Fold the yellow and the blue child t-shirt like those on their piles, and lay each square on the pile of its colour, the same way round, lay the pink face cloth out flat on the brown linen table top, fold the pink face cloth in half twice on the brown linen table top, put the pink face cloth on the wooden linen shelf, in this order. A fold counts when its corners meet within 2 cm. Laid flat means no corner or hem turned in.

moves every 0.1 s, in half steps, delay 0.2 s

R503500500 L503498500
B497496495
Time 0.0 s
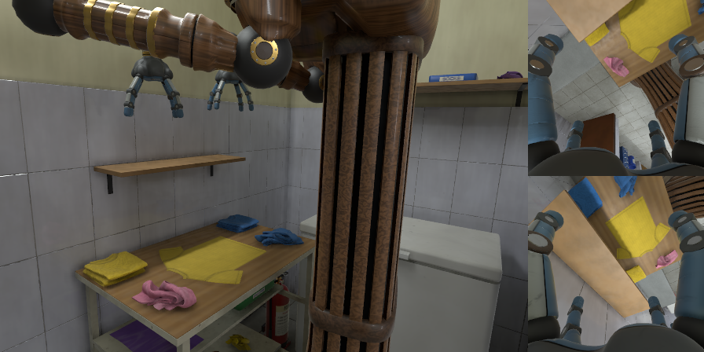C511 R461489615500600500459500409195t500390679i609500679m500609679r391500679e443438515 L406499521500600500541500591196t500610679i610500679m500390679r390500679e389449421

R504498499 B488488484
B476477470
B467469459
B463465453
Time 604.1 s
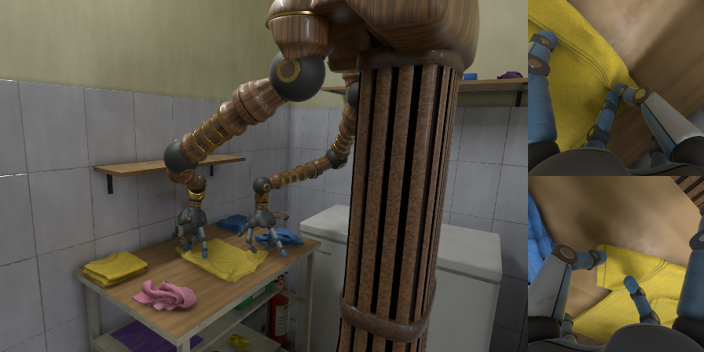C511 R501643577500600500427500431047t500466679i645500659m500533679r354500658e591545623 L420644577487598488434482427000t500510682i616500677m500494682r371500671e439533490

R502500499 L502502499506504498500t500487493
R502502499 L502504499509506495500t500494495i508500497m500509495r495500497
R500502497 L502502499508504497500t500507498i517500491m500493498r490500493
R500502497 L504500502506500498500t500515499i522500487m500482498
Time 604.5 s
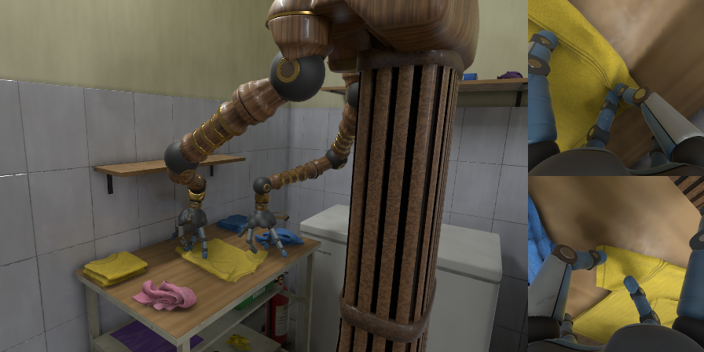C511 R501644578500600500427500431047t500466679i645500659m500533679r354500658e591545623 L420645577487599490433484427000t500510682i616500677m500494682r371500671e438534487

R502502499 L506500501503496498500t500514497m500479496r485500488
R502502499 L506500501t500511499i515500488m500479499
R500502497 L504500502502498499500t500504499m500490500
R500502497 L503500500503498498500
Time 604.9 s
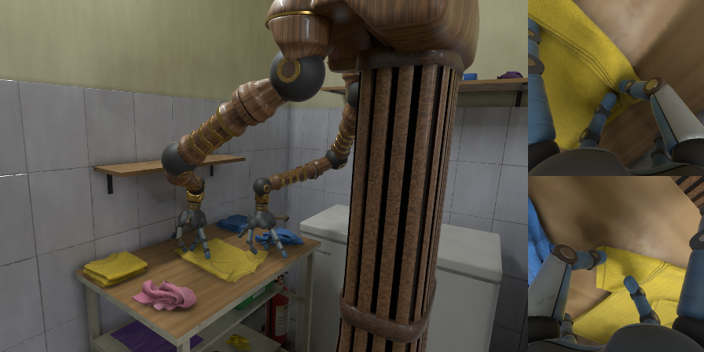C511 R501644578500600500427500431047t500466679i645500659m500533679r354500658e591546622 L421645578489599494433488427025t500524679i638500664m500480678r360500663e438534486

R502504496 L503500500m500501500
R502504496502502499500 L503500500502498499500t500499500m500501500
R502502499 L506498501i501500500
R500502500 L506498501
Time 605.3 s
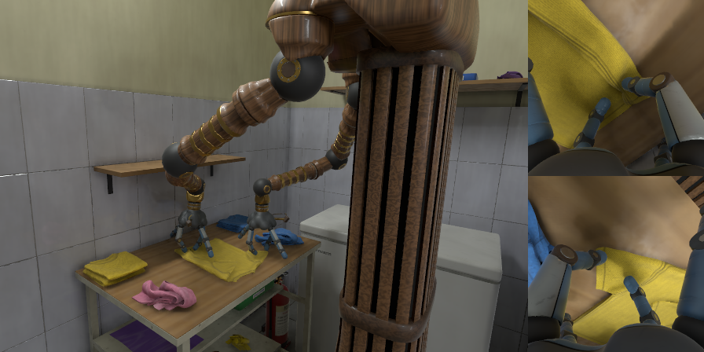C511 R501645577500600500427500431047t500466679i645500659m500533679r354500658e590546622 L422646579491599495434490426034t500527679i645500658m500474679r354500658e438535487

R502504499 L504494499
R502504496501500502500 L505490496
R500502497 L503488495
R500502497 L503490495
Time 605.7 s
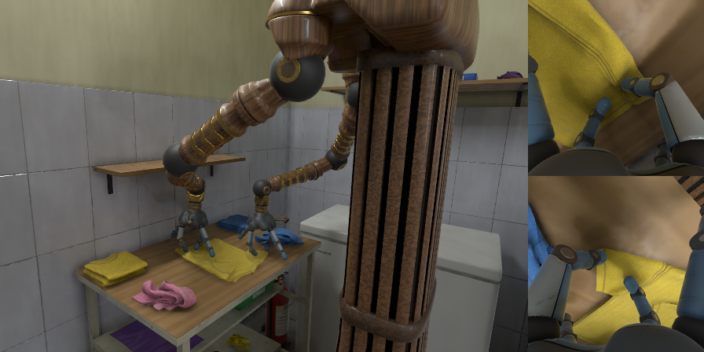C511 R501646578501600500427501432047t500466679i645500659m500533679r354500658e591547622 L423645579491599495434490425032t500526679i646500657m500474679r354500658e438535486

L503490495
R500502497 L505490493
R502502499 L505488493
L505490493
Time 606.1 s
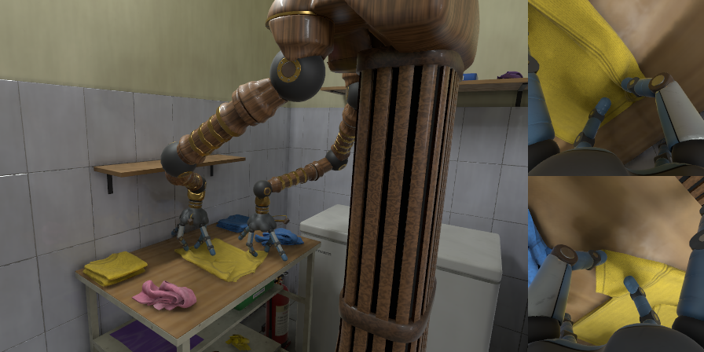C511 R501647578500600501427500432047t500466679i645500659m500533679r354500658e591547622 L423643579491599495434490425032t500526679i646500658m500474679r354500658e437534485

R500500497m500501500 L502494496
hold
hold
Rm501501500
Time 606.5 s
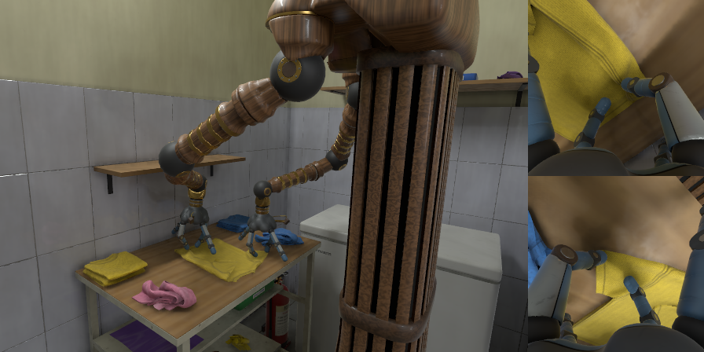C511 R501647578500600501427500432047t500466679i645500659m500533679r354500658e591547622 L424642578491599495434490425032t500526679i646500658m500474679r354500658e436534484

Rt500503500m500498500
R499500496t500505500m500496500
R497500492
R495500494t500505500m500496500
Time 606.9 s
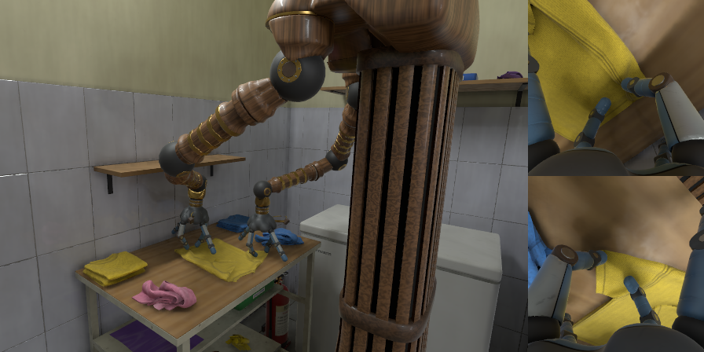C511 R501647578500600501427500432043t500469679i645500659m500532678r354500658e590547621 L424642578491599495434490425032t500526679i646500658m500474679r354500658e436534484

R495500494t500505500m500496500
R495500491
R495500491t500504500m500496500
R495500494t500504500m500497501
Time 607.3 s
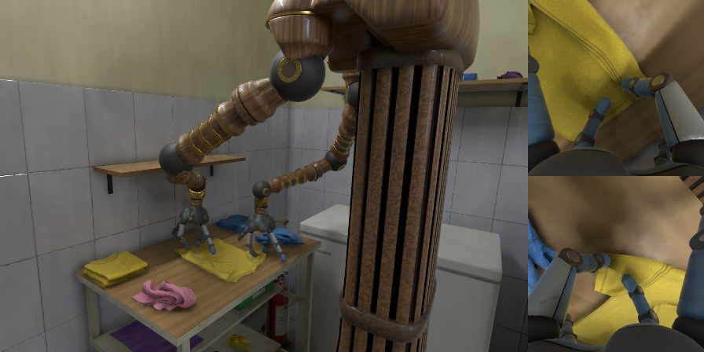C511 R500647577500600501427500432032t500475679i645500659m500527678r354500658e589548621 L424642578491599495434490425032t500526679i646500658m500474679r354500658e436534484

R495500494t500504500m500497501
R495500491t500504500m500496500
R497500492t500504500m500496500
R495500494t500504500m500496500
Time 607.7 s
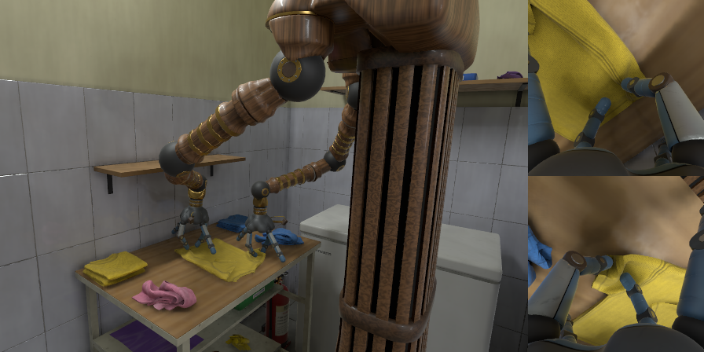C511 R499647575500600501427500432022t500480678i645500659m500522678r354500658e588548620 L424642578491599495434490425032t500526679i646500658m500474679r354500658e436534484

R495500494t500504501m500496501
R497500492t500504501m500496501
R497500492t500504500m500496500
Rt500505500m500495500
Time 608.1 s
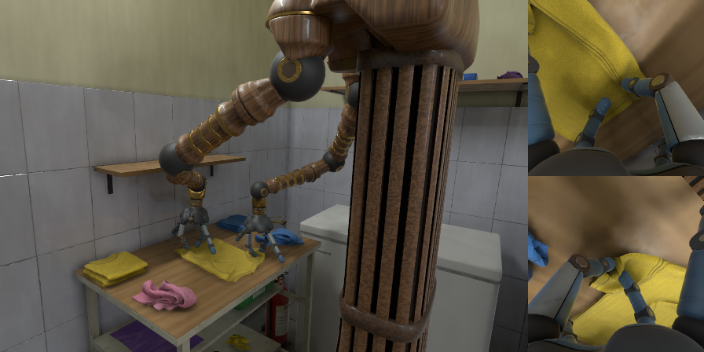C511 R498647574500600501427501432011t500485679i645500659m500516679r354500658e587549620 L424642578491599495434490425032t500526679i646500658m500474679r354500658e436534484

Rt500505500m500495500
Rt500505500
R500500497t500505500m500495500
Rt500502499m500498499
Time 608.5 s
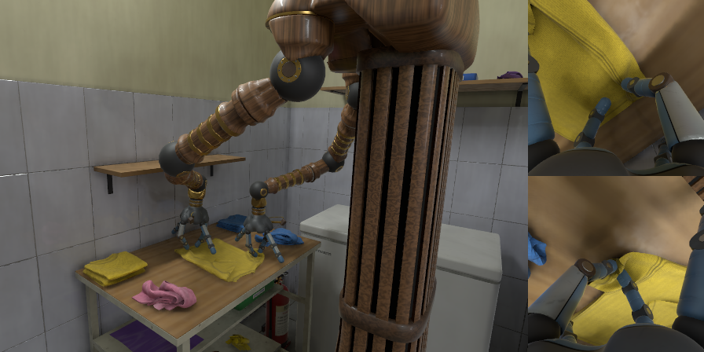C511 R497647574500600501427500432003t500490680i645500659m500513679r354500658e586549620 L424642578491599495434490425032t500526679i646500658m500474679r354500658e436534484

Rt500506497i500500499m500492496r502500502
Rt500510495i496500503m500487493r507500506
Rt500511495i492500507m500486493
Ri492500506r508500506
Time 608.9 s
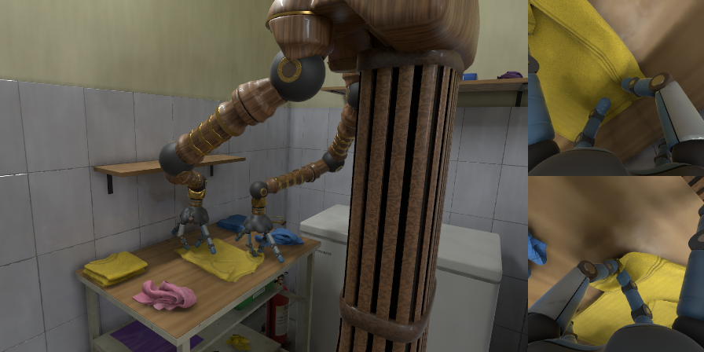C511 R497647574500600501427500432002t500491680i641500662m500512680r356500659e586549620 L424642578491599495434490425032t500526679i646500658m500474679r354500658e436534484

Rt500510494i494500504r508500506
Ri495500504r508500506
Ri493500505r508500505
Ri492500505r508500505
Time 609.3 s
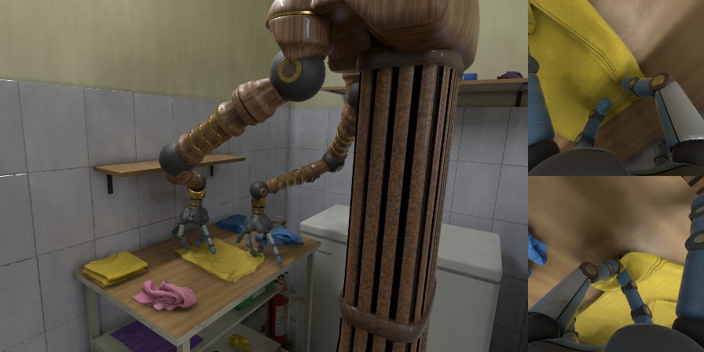C511 R497647574500600501427500432001t500491680i632500669m500512680r366500667e586549620 L424642578491599495434490425032t500526679i646500658m500474679r354500658e436534484

R500498497i496500502r508500505
R502492499i500500499r508500505
R502490499i498500501r508500504
R500488497i495500503r505500502
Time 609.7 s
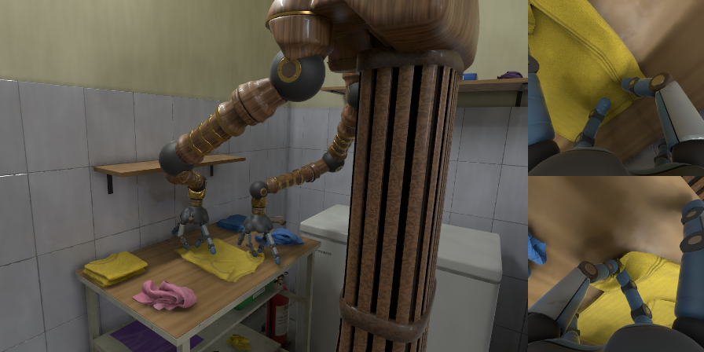C511 R497647574500600501427500432001t500491680i626500672m500512680r375500673e586549620 L424642578491599495434490425032t500526679i646500658m500474679r354500658e436534484

R500488497i493500504r503500501
R500488497i496500502r504500502
hold
Ri498500500
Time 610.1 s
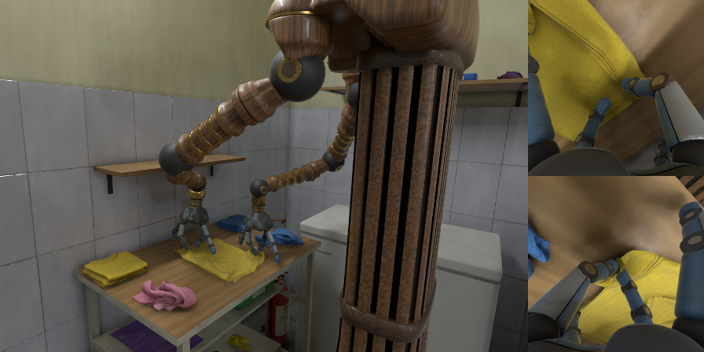C511 R497644574500600501427500432001t500491680i621500675m500512680r381500676e587548621 L424642578491599495434490425032t500526679i646500658m500474679r354500658e436534484

Ri498500501
Ri497500501
Ri497500501
R500498497
R498492497 L499496493
R496486495 L497494487
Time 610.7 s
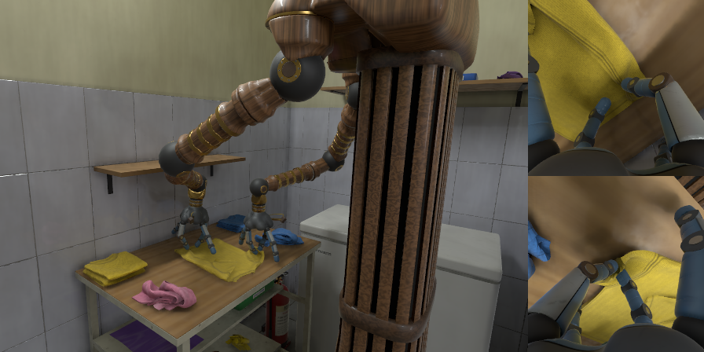C511 R497644574500600501427500432001t500491680i616500677m500512680r384500677e586548621 L424642578491599495434490425032t500526679i646500658m500474679r354500658e436534484

R497482492500498500500 L494492482
R495480491 L492492481
R493478491500498500500 L493494478502500499500
R491478489500496500500 L491494476
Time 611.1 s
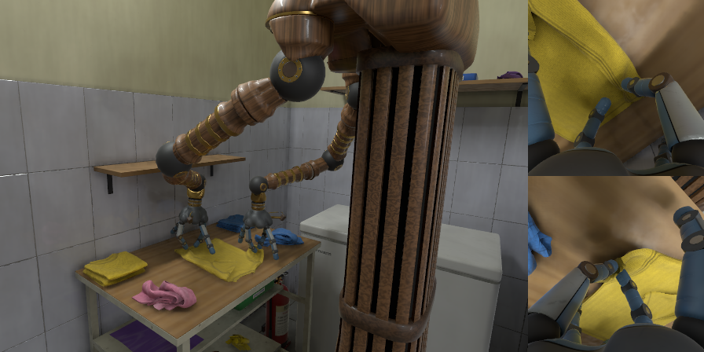C511 R496641573500600500427500431001t500491680i616500677m500512680r384500677e585547621 L422641575491599495434490425032t500526679i646500658m500474679r354500658e434534481

R490478487 L490492475502502499500
R492476486500498500500 L489492473504504499500
R489476483500496500500 L488492472506504498500
R486478483500496500500 L486492470506504498500
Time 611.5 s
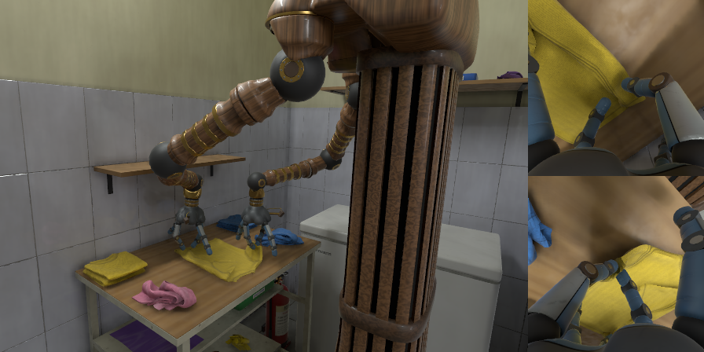C511 R494636571500600500429500430001t500491680i616500677m500512680r384500677e583546622 L420640571491600497433492426032t500526679i646500658m500474679r354500657e431534474

R486478483500496500500 L486492470503504498500
R487478480500496500500 L489494470503504498500
R484478477500496500500 L489494470506504498500
R483480475500496500500 L489492470506504498500
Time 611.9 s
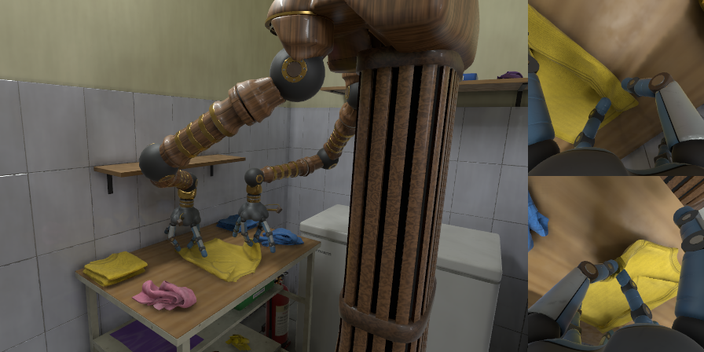C511 R491631567500600500431500427001t500491680i616500677m500512680r384500677e578545622 L417638565493600501430496428032t500526679i646500658m500474679r354500657e428534465

R483482475500496500500 L489492470503504498500
R481484476500496500500 L491494469500504497500
R484486477500496500500 L494494469500504497500
R484488477500496500500 L495494471499506498500
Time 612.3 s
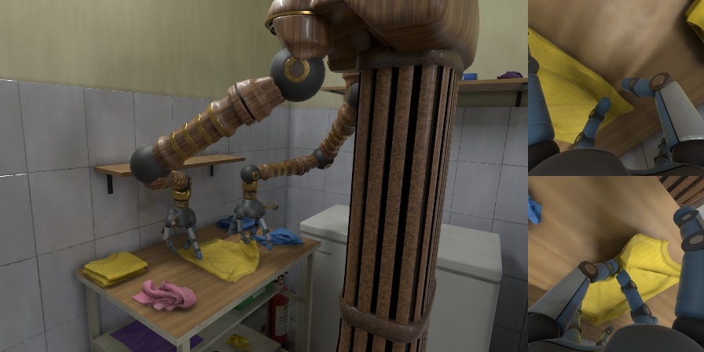C511 R487627562500600500434500425001t500491680i616500677m500512680r384500677e572546621 L415637558495600504428499430032t500526679i646500658m500474679r354500657e425534456

R484490477500496500500 L496492472499506498500
R484492477500496500500 L498492471499504498500
R485492478500496500500 L499494473499504498500
R487492480 L500496474499504498500
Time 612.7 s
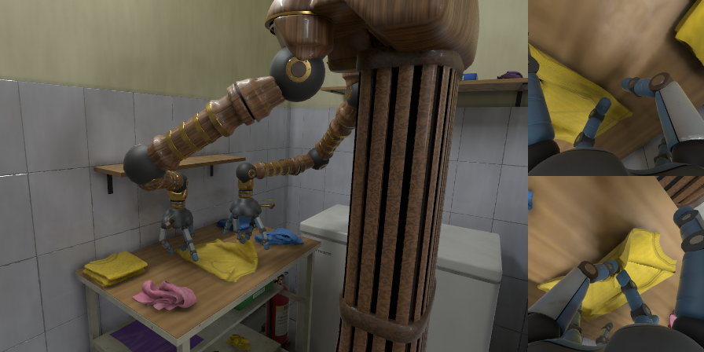C511 R483625557500600500436500423001t500491680i616500677m500512680r384500677e566546619 L414636552496600504426500433032t500526679i646500658m500474679r354500657e424534450

R488496482500498500500 L500494474497504500500
R489496480501496502500 L503494478
R489496483 L502496480499502498500
R492496486498498501500 L502496483499504498500
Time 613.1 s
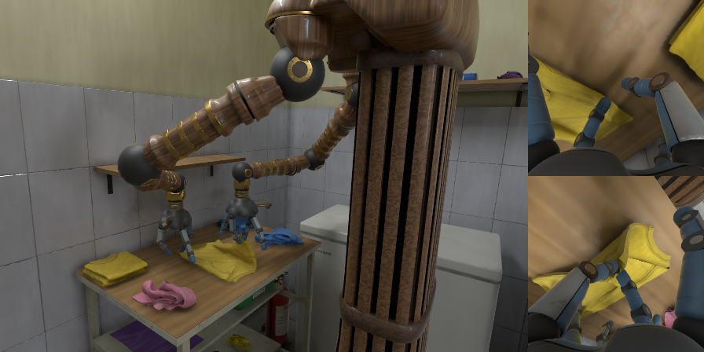C511 R480624553500600500438500422001t500491680i616500677m500512680r384500677e562547617 L414635547496600503424499435032t500526679i646500658m500474679r354500657e423533445

R495498491 L501496489
hold
hold
hold
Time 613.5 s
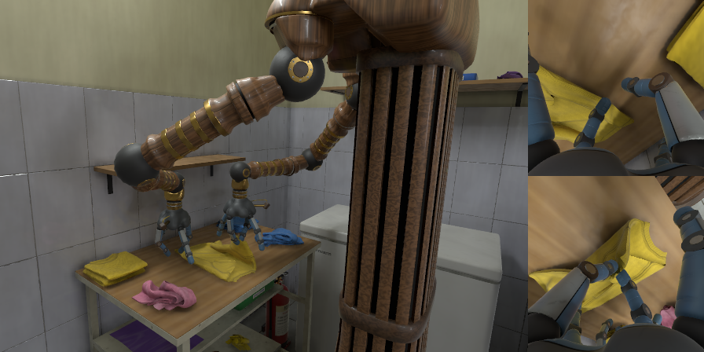C511 R478624551500600500438500421001t500491680i616500677m500512680r384500677e560547616 L414635545497600502423499437032t500526679i646500658m500474679r354500657e423533443

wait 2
L503500500
hold
L503498500
hold
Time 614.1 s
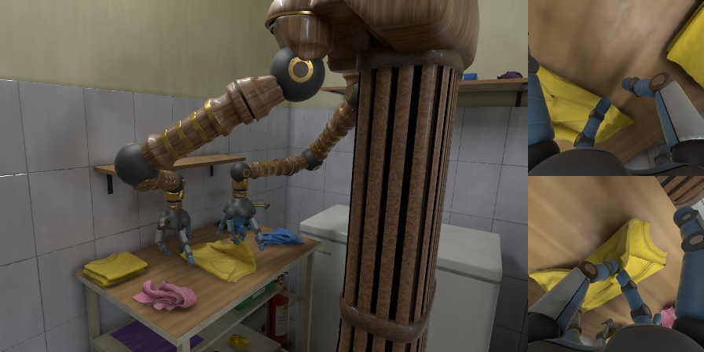C511 R478624551500600500438500421001t500491680i616500677m500512680r384500677e560547616 L414635545497600502423499437032t500526679i646500658m500474679r354500657e423533444

hold
R505502506
R510508513
R512510516
R511510517502502499500
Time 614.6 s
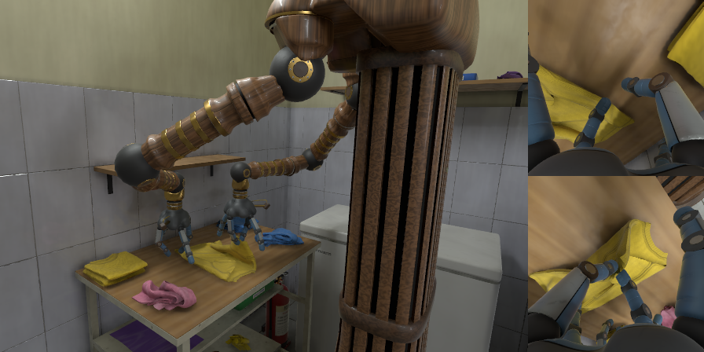C511 R479625553500600500438500421001t500491680i616500677m500512680r384500677e561547617 L414635545497600502423499437032t500526679i646500658m500474679r354500657e423533444

R510512515
R508514514501502502500
R506514511501504502500
R502512506e498498501
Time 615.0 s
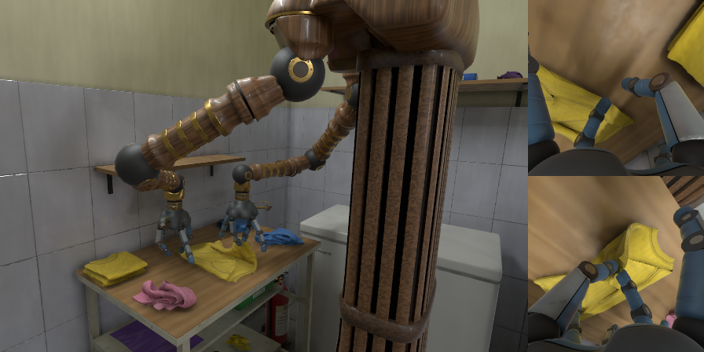C511 R481628556500600500437500422001t500491680i616500677m500512680r384500677e565547618 L414635545497600502423499437032t500526679i646500658m500474679r354500657e423533444

R498512501500500500500
R492512496500498500500
R487512487500496500500
R485512481500494500500
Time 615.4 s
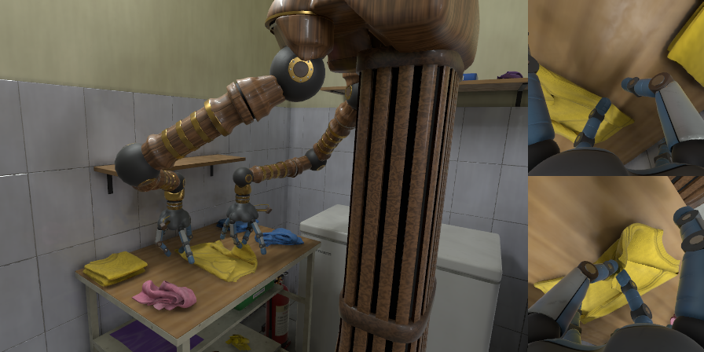C511 R480631557500600500437500422001t500491680i616500677m500512680r384500677e564547617 L414635545497600502423499437032t500526679i646500658m500474679r354500657e423533444

R483512478500494500500
R483512478501496502500
R485512481501496502500
R489514483
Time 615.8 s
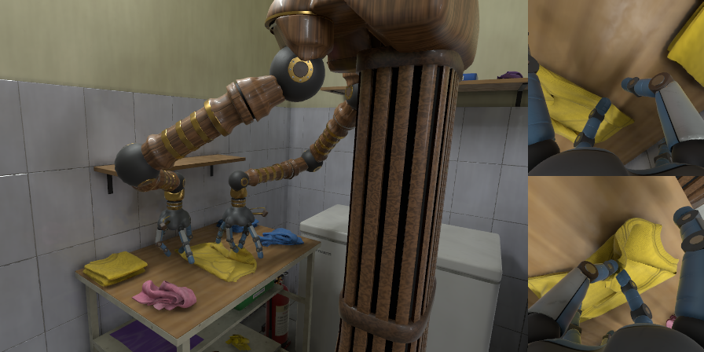C511 R476634553500600501440501420001t500491680i616500677m500512680r384500677e559549614 L414635545497600502423499437032t500526679i646500658m500474679r354500657e423533444

R490514487500498500500
R492514486500496500500
R493516488
R493516488500496503500
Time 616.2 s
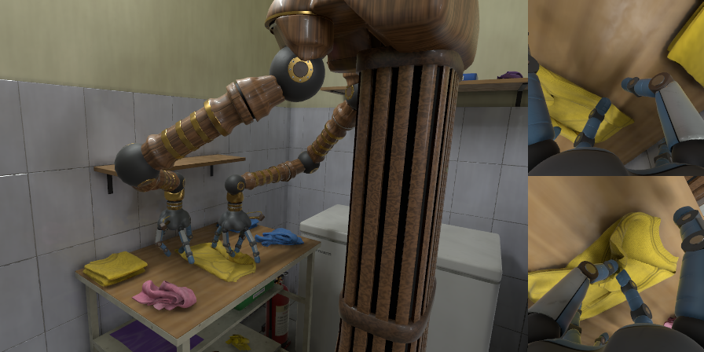C511 R473637550501600501442501418001t500491680i616500677m500512680r384500677e555550611 L414635545497600502423499437032t500526679i646500658m500474679r354500657e423533444

R493514488
R495514491500498500500
R497512492500498500500
R498510494
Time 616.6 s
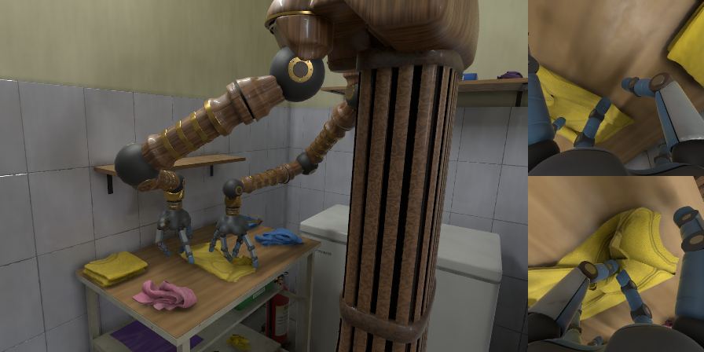C511 R472641547500600501444501417001t500491680i616500677m500512680r384500677e553551609 L414635545497600502423499437032t500526679i646500658m500474679r354500657e423533444

hold
R500500500
hold
R502498499
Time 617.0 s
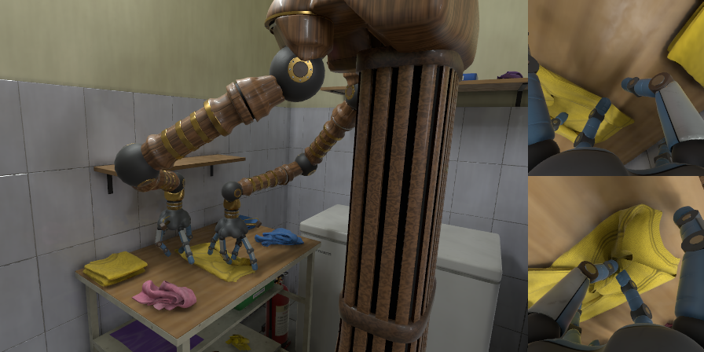C511 R471643547500600500444500417001t500491680i616500677m500512680r384500677e552552608 L414635545497600502423499437032t500526679i646500658m500474679r354500657e423533444

hold
R503502500t500504496i508500496m500492494r492500496
R504504502t500493498i517500491m500503497r480500488
Rt500486499i525500484m500511499r479500487
Rt500485500i517500489m500513500r484500489
Ri514500490r487500490
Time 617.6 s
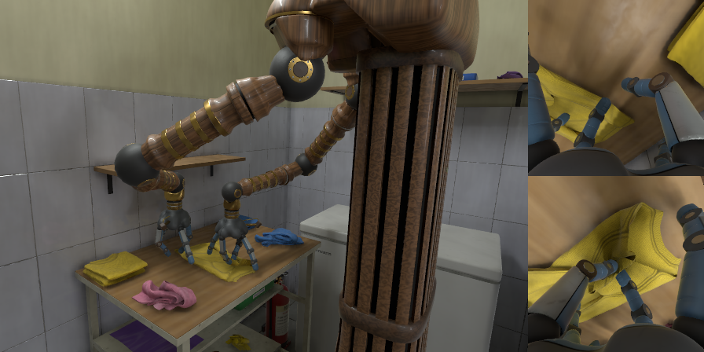C511 R471643547500600500444500417004t500488678i627500671m500512678r372500671e553552608 L414635545497600502423499437032t500526679i646500658m500474679r354500657e423533444

Rt500497500i508500494r490500493
Ri506500495m500502501
Ri502500498
R504494502r499500499
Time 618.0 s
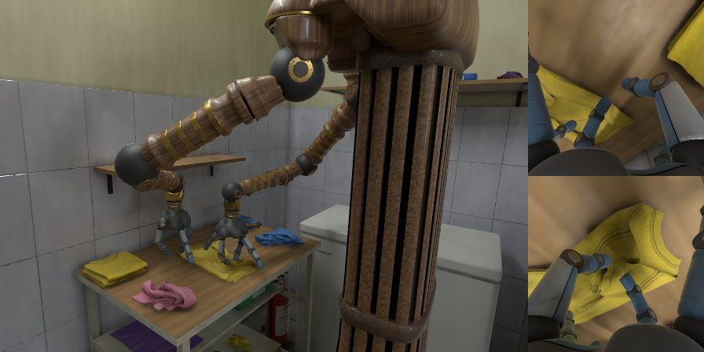C511 R471643547500600500444500417029t500475679i645500659m500524678r356500659e553552608 L414635545497600502423499437032t500526679i646500658m500474679r354500657e423533444

R508490504i503500497
R508488504
R507488505
R507486505
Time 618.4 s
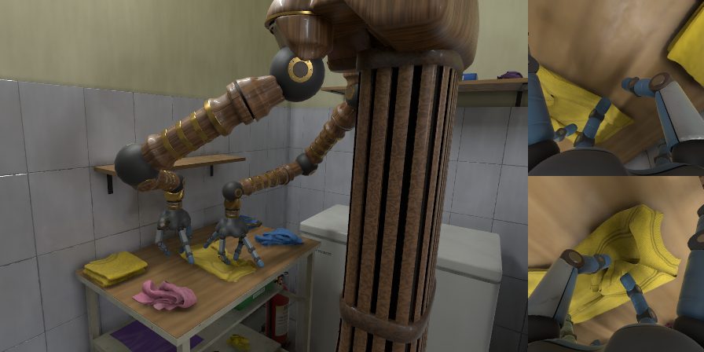C511 R472642547500600500444500417029t500476679i644500660m500524679r354500658e553551609 L414635545497600502423499437032t500526679i646500658m500474679r354500657e423533444

R507488505
R507488505i504500496
R505488503
hold
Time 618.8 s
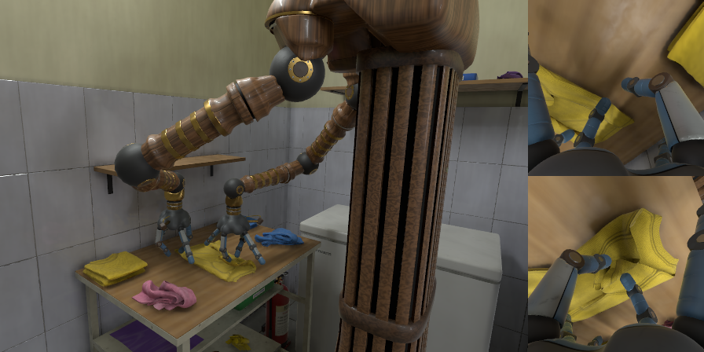C511 R473640549500600500444500417029t500476679i643500660m500524679r354500657e555550611 L414635545497600502423499437032t500526679i646500658m500474679r354500657e423533444

hold
hold
hold
R509498505498502501500t500501500i503500498m500498500
R514498512495506504500m500497499
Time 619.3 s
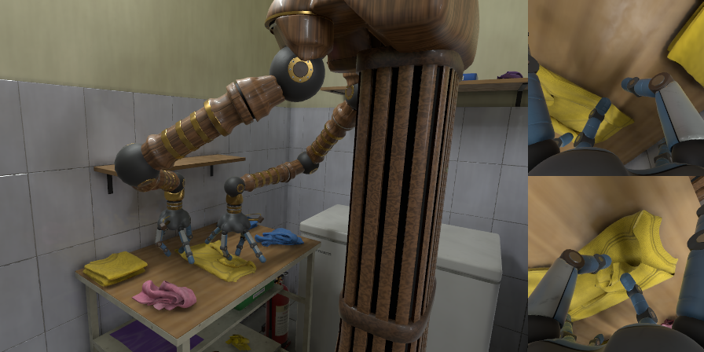C511 R473638549500600500444500417029t500476679i643500660m500524679r354500657e555550611 L414635545497600502423499437032t500526679i646500658m500474679r354500657e423533444

R515500516492510506500t500504498i500500499m500493497r504500503
R515500516492512506500t500501500i501500499m500499500r499500500
R516502513492512506500t500502499i499500501m500496498r501500501
R514504512491514507500t500504498i495500504m500494497r505500504
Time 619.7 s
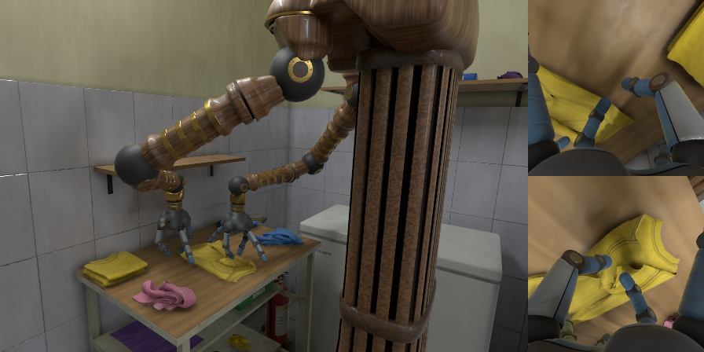C511 R476638552496600496439494421022t500479678i644500659m500520677r356500659e563552613 L414635545497600502423499437032t500526679i646500658m500474679r354500657e423533444

R510504510492514509500t500499501i501500500m500501501r499500499
R511504507492514509500t500501500i501500500m500499500r500500501
R509506505491514507500t500503499i495500504m500496498r505500504
R505508503491514507500t500499501i501500499m500502501r498500498
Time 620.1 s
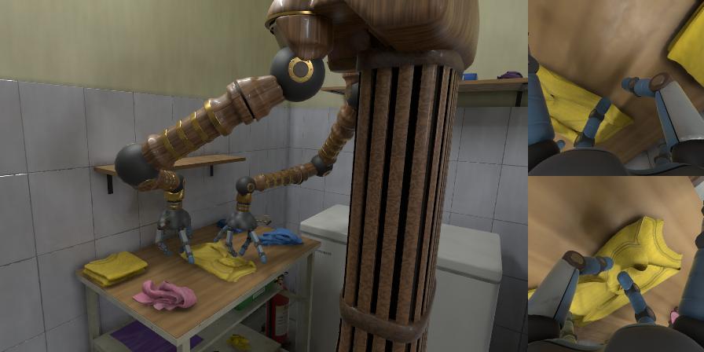C511 R478640554489599490432485428020t500479678i645500659m500519677r356500659e574554614 L414635545497600502423499437032t500526679i646500658m500474679r354500657e423533444

R503512500494510505500t500501500i500500499m500498500r499500500
R502516499495506504500t500498502i508500493m500504503r495500496
R499524496t500501500i506500495m500499500r498500499
R499528493t500499501i506500495m500503502r499500499
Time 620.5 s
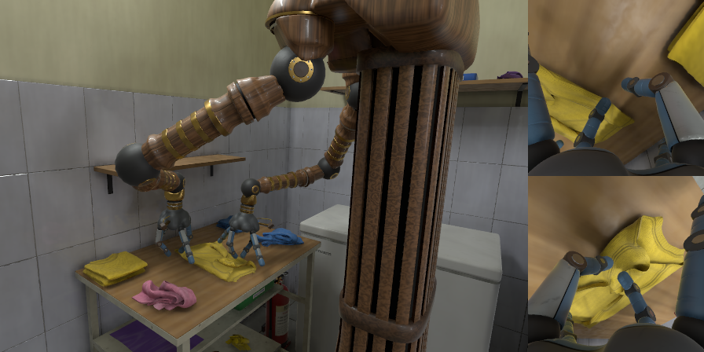C511 R478642554484598486427479435017t500480678i640500663m500517677r355500659e580557612 L414635545497600502423499437032t500526679i646500658m500474679r354500657e423533444

R499518496i504500496m500502501
Rr499500499
Rr496500496
Ri504500496
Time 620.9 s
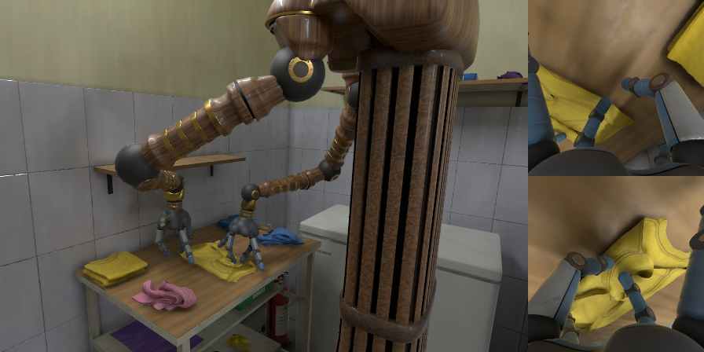C511 R478646554484598485427478435019t500481678i644500660m500520679r357500661e580558611 L414635545497600502423499437032t500526679i646500658m500474679r354500657e423533444

R502502499t500496501i503500497m500502500r497500497
R500502497503500500500t500489502m500508500r496500497
R496502495504500499500t500481501m500513500
R495502494505498496500t500474501i503500497m500517500r498500498
R496502495503496495500t500468501m500519500
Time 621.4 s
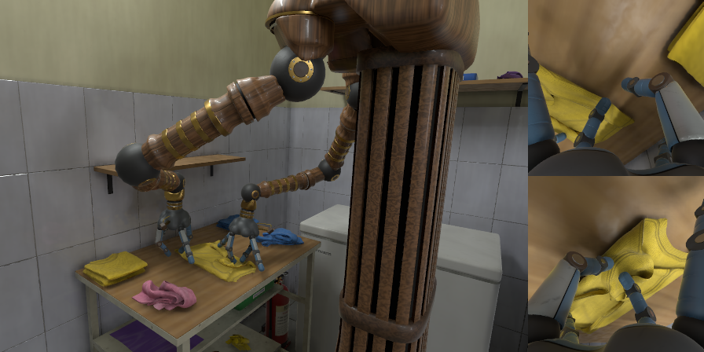C511 R477646553484598487427479435025t500479677i642500662m500523679r355500659e579558610 L414635545497600502423499437032t500526679i646500658m500474679r354500657e423533444

R498502494t500465500i503500497m500519500
R498504494503498498500t500464500i503500497m500519500
R499506496503498498500t500466500i503500497m500519501e477496500
R499506496503498498500t500472500i503500497m500515500
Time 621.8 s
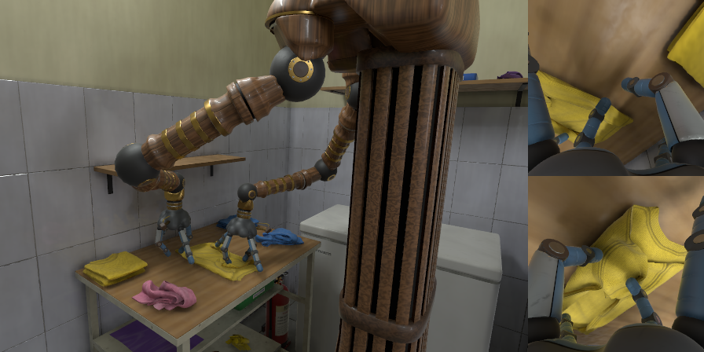C511 R476646552487599489428483433075t500450675i640500663m500545679r354500657e574558610 L414635545497600502423499437032t500526679i646500658m500474679r354500657e423533444

R498506497502498499500t500479501i503500497
R498506497500498500500t500484502i508500493m500499500
R499506496t500504504i507500494m500491499r502500502
R500506497498498501500t500513503i503500497m500486498r507500506
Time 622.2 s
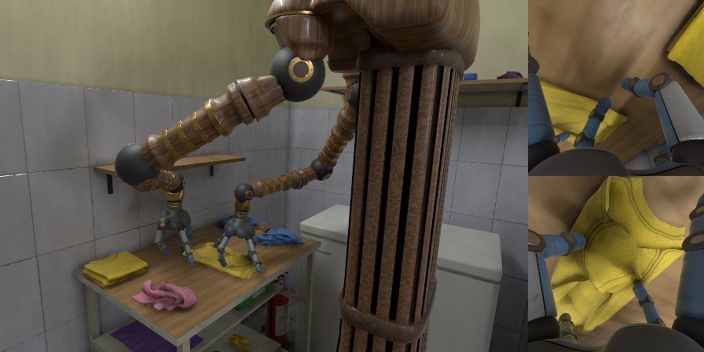C511 R475646551491599492428488432118t500424674i637500665m500561679r354500657e569557609 L414635545497600502423499437032t500526679i646500658m500474679r354500657e423533444

R499506496498498501500t500515502i496500503m500488498
R497506492t500513501i493500506r508500506
R494506492497500502500t500508501i494500504r508500506
R495506494i511500491m500515502r493500494
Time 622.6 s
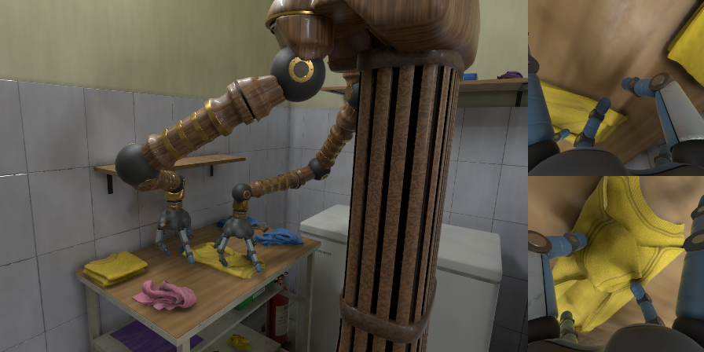C511 R475646551493600493429490431096t500433678i636500666m500548677r360500663e567557609 L414635545497600502423499437032t500526679i646500658m500474679r354500657e423533444

R497506492500498503500t500503501i512500490
R497506492i510500492
R497504492t500502501i505500495
R497504492497498502500t500503501
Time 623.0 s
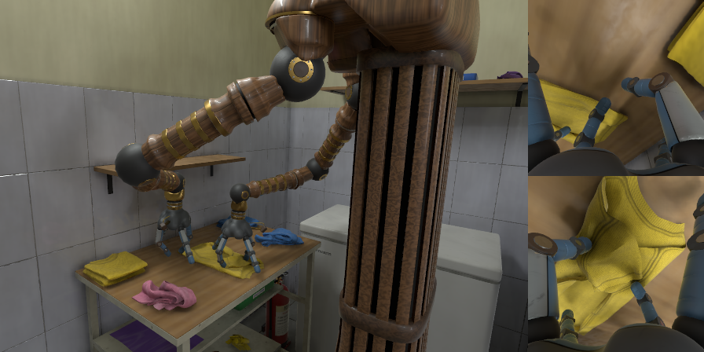C511 R473646549494600495429492430103t500437678i643500661m500559679r356500659e564557608 L414635545497600502423499437032t500526679i646500658m500474679r354500657e423533444

R497504492i502500498
R495504491
R495504491497500502500
R497504492
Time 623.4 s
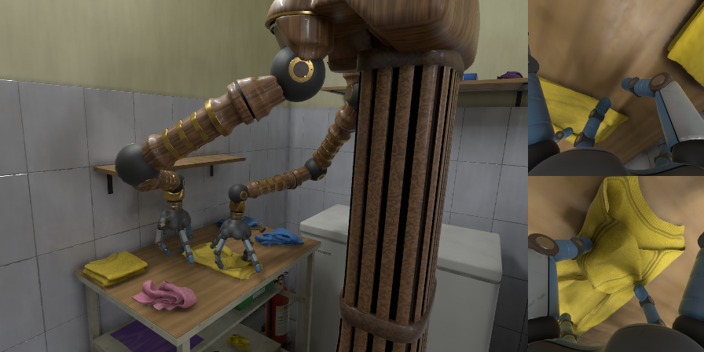C511 R473646548494600495430492429104t500438679i646500657m500562679r354500658e563557607 L414635545497600502423499437032t500526679i646500658m500474679r354500657e423533444

R497504492
R497504492500500503500
R497504492
R498504494498498501500t500501500
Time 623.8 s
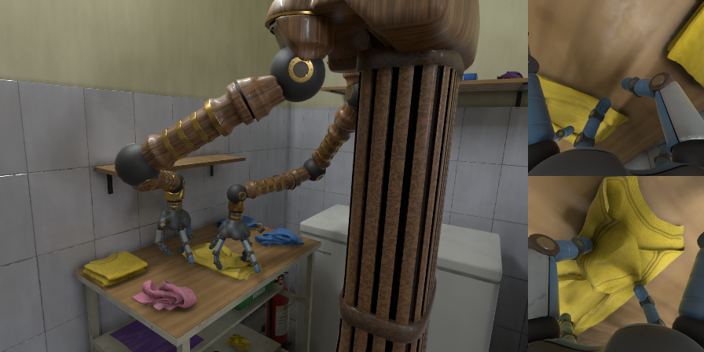C511 R471646547495600495430493429104t500438679i646500657m500562679r354500658e561558606 L414635545497600502423499437032t500526679i646500658m500474679r354500657e423533444

R498504494
R496504495
hold
R499504496t500501500
